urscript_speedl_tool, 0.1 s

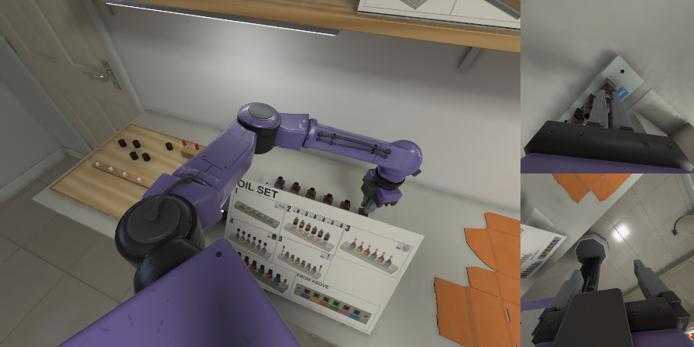R 376 300 -144, 0 100 0, 60 0 -80, 94. L 326 575 358, 1 100 0, 13 0 -99, 11. Base. Head 53 50. Camera 1542, 0 76 65, 100 0 0

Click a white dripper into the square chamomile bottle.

speedl(in_tool([0.000, 0.000, 0.000, 0.00, 0.00, 0.00]), a=5) # right
rq_move(0) # right
speedl(in_tool([-0.003, 0.000, -0.060, 0.00, 0.00, 0.00]), a=5) # left
rq_move(255) # left
set_base([0.000, 0.000, 0.00])
set_head([0.00, 0.00])
